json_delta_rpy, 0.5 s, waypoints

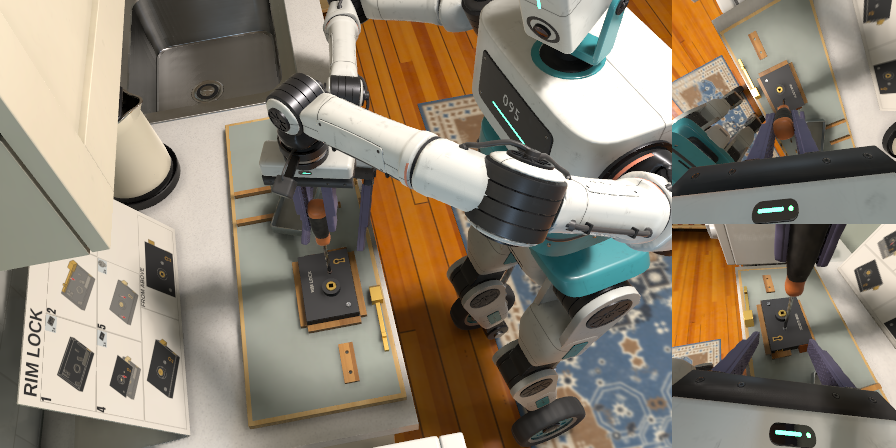R 441 -46 983, 36 60 -71, 86 -51 0, 90. L 466 -5 1111, 0 0 -100, 89 -45 0, 29. Base. Camera 565 574 1932, -12 -56 -82, -94 34 -9

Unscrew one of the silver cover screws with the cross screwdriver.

{"right": {"position": {"x": 0.1, "y": -0.1, "z": -0.2}, "rotation": {"roll": 0.0, "pitch": 0.1, "yaw": 0.0}}, "left": {"position": {"x": 0.1, "y": 0.1, "z": 6.4}, "rotation": {"roll": -0.1, "pitch": 0.0, "yaw": 14.7}, "grip": 0.00}, "base": {"forward": -0.4, "left": -0.1, "turn_left": 0.0}}
